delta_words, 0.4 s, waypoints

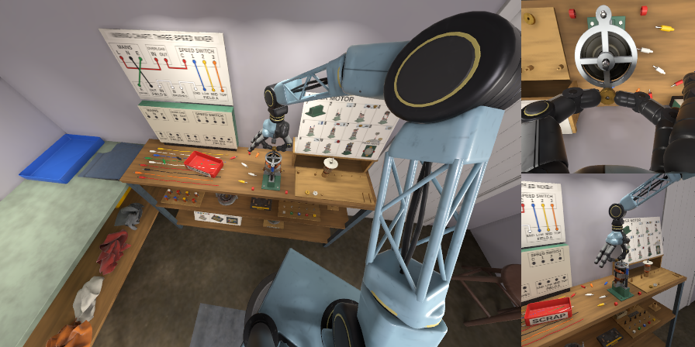R 64 619 592, 0 100 0, -98 0 20, 17, tips 0 -22 157, 30 113 166, 0 18 159, -30 113 167. Camera 806, 0 81 58, 100 0 0

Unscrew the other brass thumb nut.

R down 1 near 1 ccw 43 close 14t500502499i500486508m500498499r500492505
